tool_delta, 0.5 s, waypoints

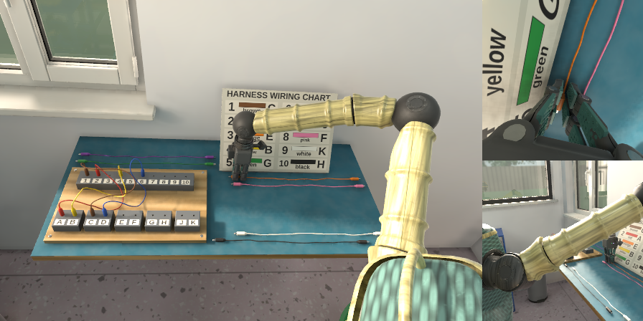R 81 911 878, 0 100 1, 8 1 -100, 11. Base. Camera 931, 7 69 72, 100 -10 0

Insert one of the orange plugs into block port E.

R427528407535543465489 B500500500
